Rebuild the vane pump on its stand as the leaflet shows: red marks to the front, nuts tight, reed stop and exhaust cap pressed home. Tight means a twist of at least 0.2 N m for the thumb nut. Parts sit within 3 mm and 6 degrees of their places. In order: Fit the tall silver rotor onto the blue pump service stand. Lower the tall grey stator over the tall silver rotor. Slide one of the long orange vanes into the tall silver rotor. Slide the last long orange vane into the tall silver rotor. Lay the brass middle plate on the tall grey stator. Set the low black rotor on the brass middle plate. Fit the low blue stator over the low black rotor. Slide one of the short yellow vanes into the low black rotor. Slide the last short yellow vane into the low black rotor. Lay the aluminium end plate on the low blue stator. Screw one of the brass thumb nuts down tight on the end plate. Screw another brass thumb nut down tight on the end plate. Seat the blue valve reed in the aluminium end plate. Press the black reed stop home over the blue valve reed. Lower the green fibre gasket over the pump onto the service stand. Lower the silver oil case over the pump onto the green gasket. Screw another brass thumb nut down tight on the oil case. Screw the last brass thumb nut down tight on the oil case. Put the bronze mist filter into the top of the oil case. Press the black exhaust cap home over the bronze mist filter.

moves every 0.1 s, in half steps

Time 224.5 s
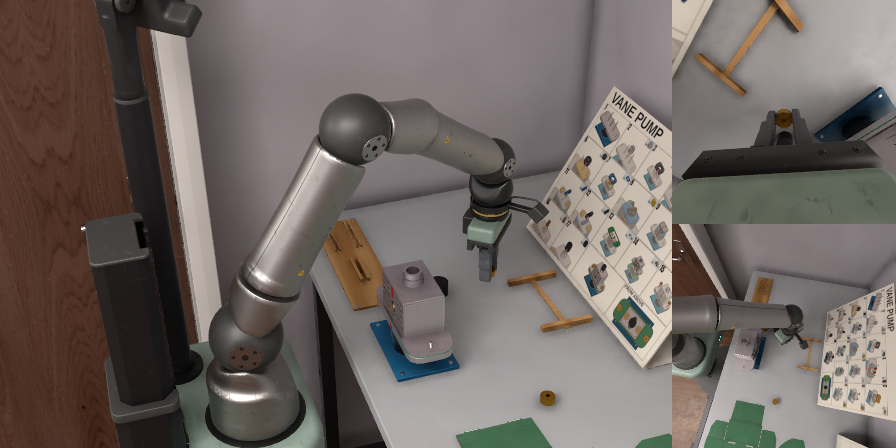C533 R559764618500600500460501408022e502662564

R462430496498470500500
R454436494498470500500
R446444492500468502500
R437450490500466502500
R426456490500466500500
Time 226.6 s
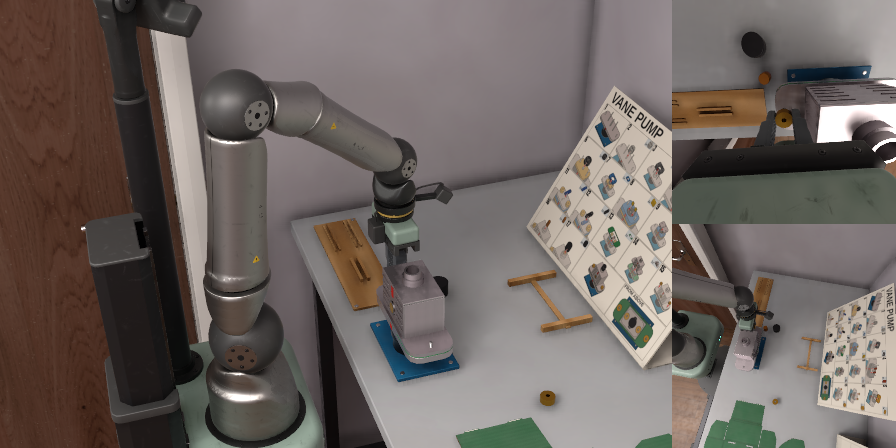C533 R518761612500600500530500405022e462650563

R502508500
R500510500
R500512500
R500514500
R500514500
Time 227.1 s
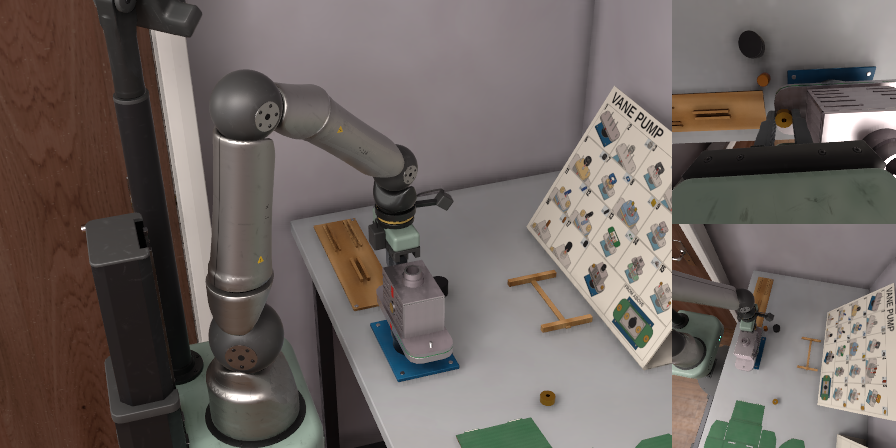C533 R518764612500600500530500405022e465650563

R500508500
hold
hold
R500504500500546500500
R500504500500592500500
R500504500500608500500
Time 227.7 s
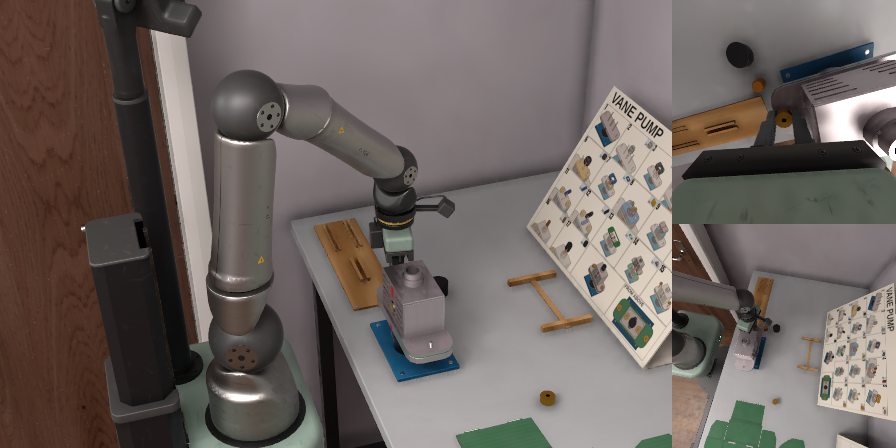C533 R518764612500600500497500400022e466650563

R500504500500610500500
R500504500500610500500
R500504500502610500500
R500504500502610500500
R500504500500610500500
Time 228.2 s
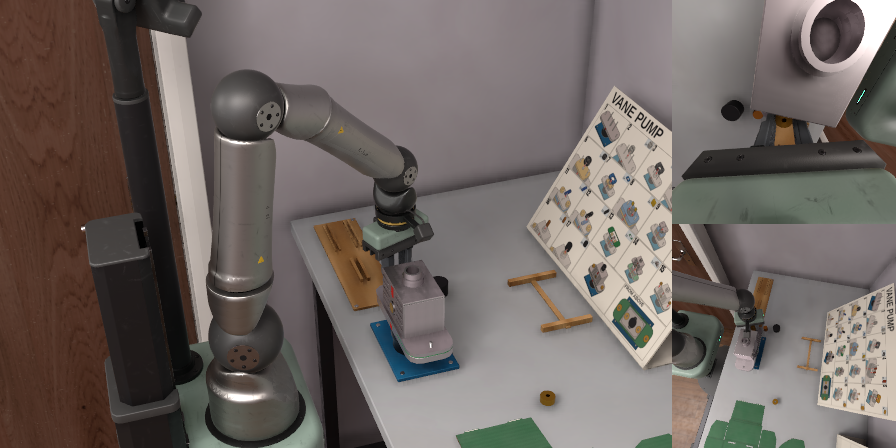C533 R518764612500600500412500452022e466650563

R500504500500610500500
R500504500502610500500
R500504500502610500500
R500504500500610500500
R500504500500612500500
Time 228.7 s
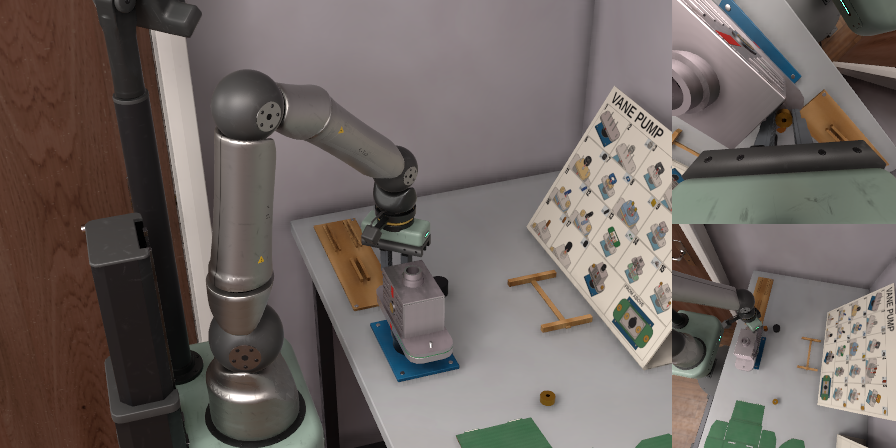C533 R518764612500600500415500552022e466650563

R500504500500610500500
R500504500500610500500
R500504500500610500500
R500504500500610500500
R500504500500610500500
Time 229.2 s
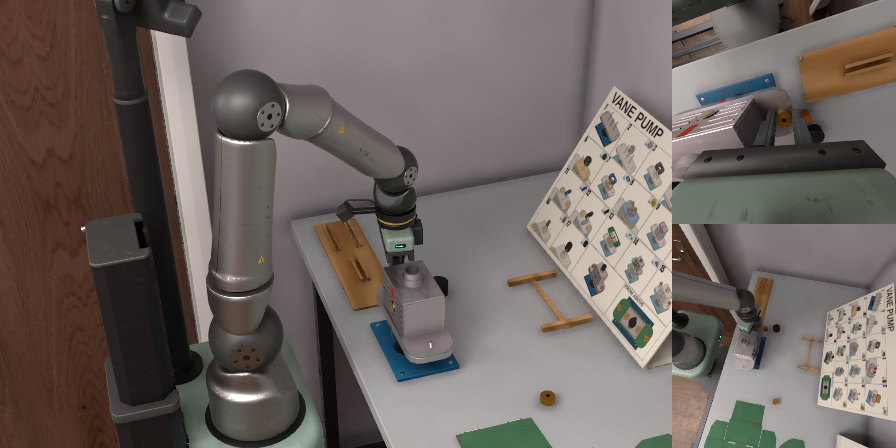C533 R518764612500600500502500600022e466650564

R500504500500610500500
R500504500500610500500
R500504500500610498500
R500504500500612498500
R500504500502610500500
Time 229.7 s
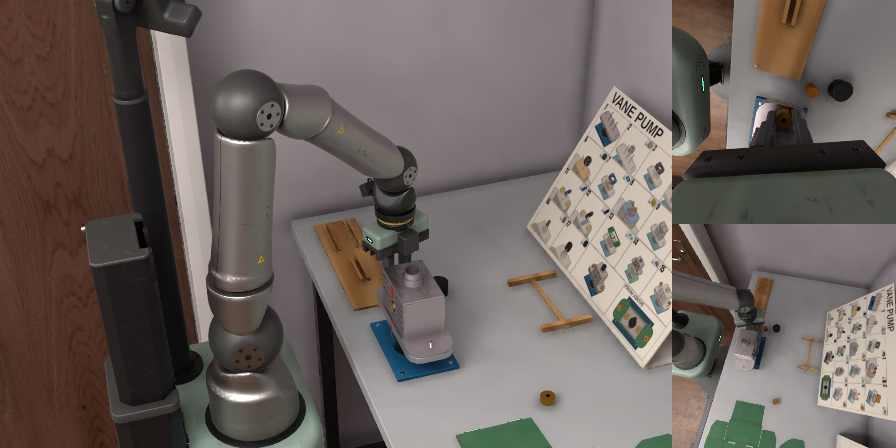C533 R518764612500600500588500548022e466650564

R500504500502610500500
R500504500500610500500
R500504500500602500500
R500504500500564500500
R500504500500524500500
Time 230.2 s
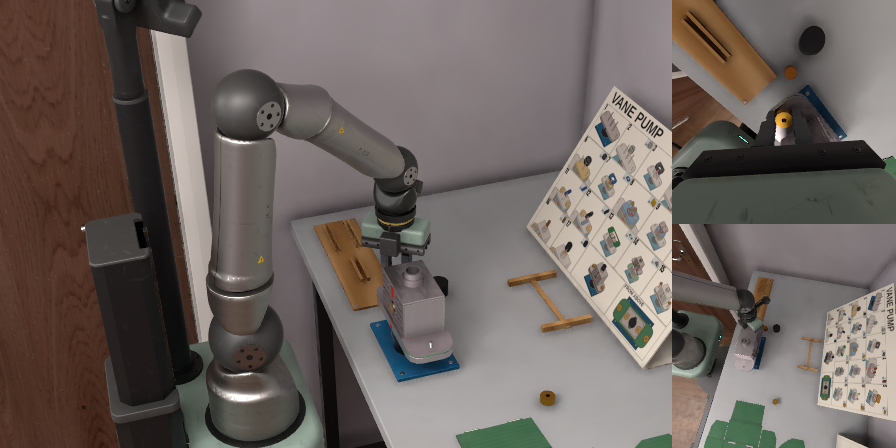C533 R518764612500600500593500463022e466650564

hold
hold
R500504500500500500510
R500504500500500500506
hold
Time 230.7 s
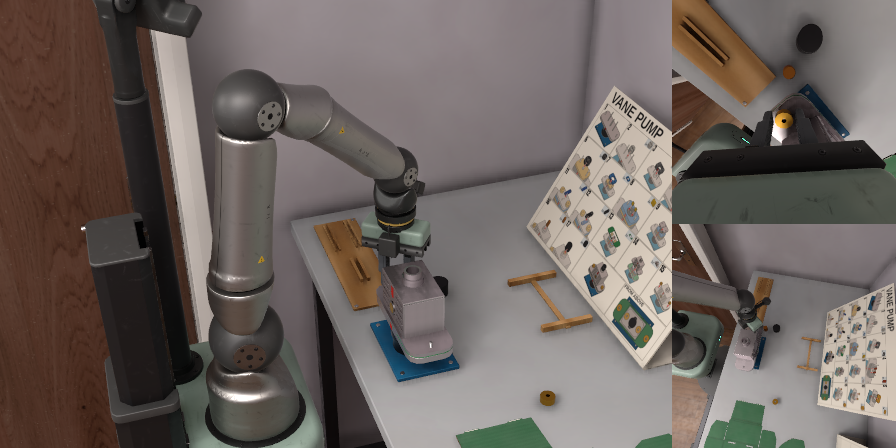C533 R518765612500600500592500461028e466651564

hold
R500500500500492500500
R500500500500454500500
R500500500500414500500
R500498500500396500500
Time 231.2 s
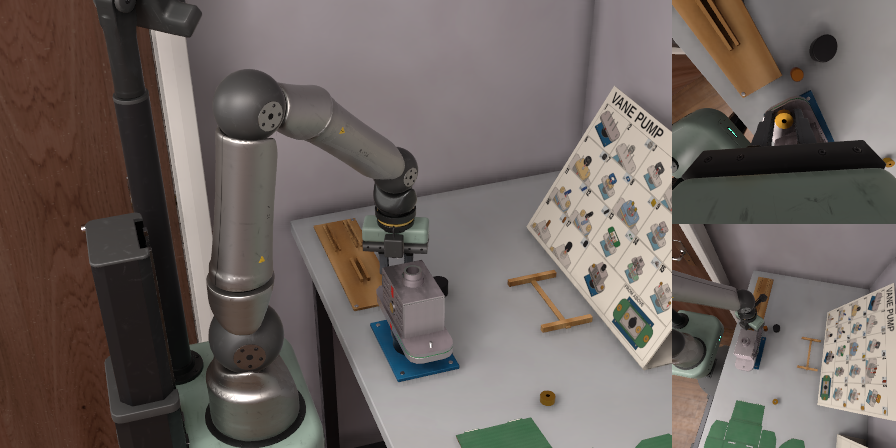C533 R518765612500600500600500494028e466650564

R500498500500392500500
R500500500500390500500
R500500500500390500500
R500500500500392500500
R500500500500392500500
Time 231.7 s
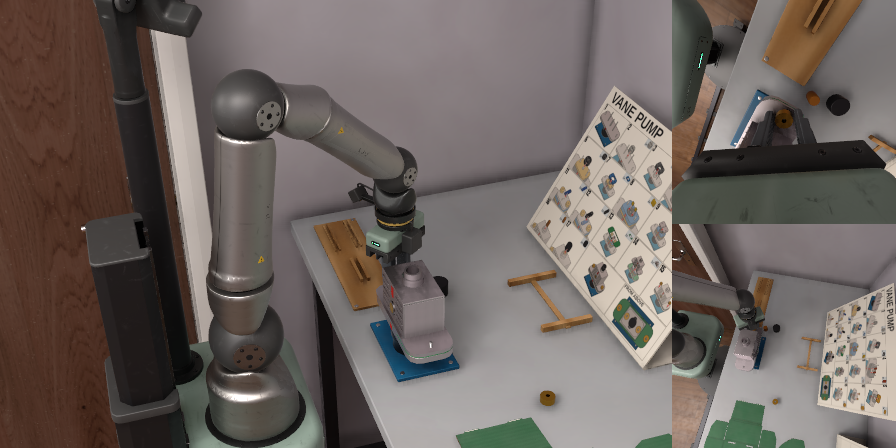C533 R518765612500600500555500583028e466650564

R500500500500392500500
R500500500500392500500
R500500500500392500500
R500500500500390500500
R500500500498390500500
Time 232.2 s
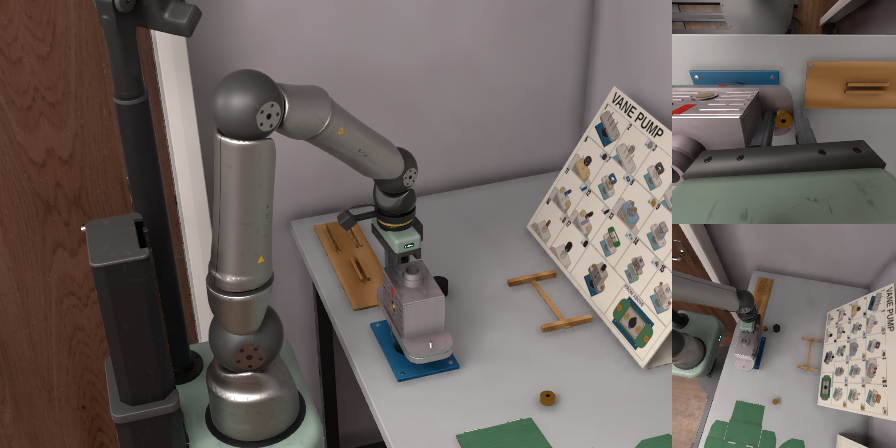C533 R518765612500600501456500590028e466650564

R500500500498392500500
R500500500500392500500
R500500500500392500500
R500500500500392500500
R500500500500392500500
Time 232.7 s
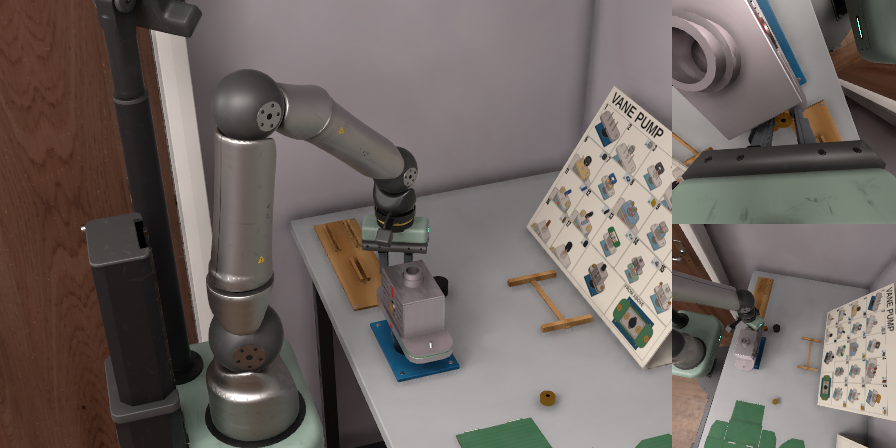C533 R518765613500600500400500507028e466650564

R500500498500392500500
R500500500500392500500
R500498500500392500500
R500498500500390498500
R500500500500390498500
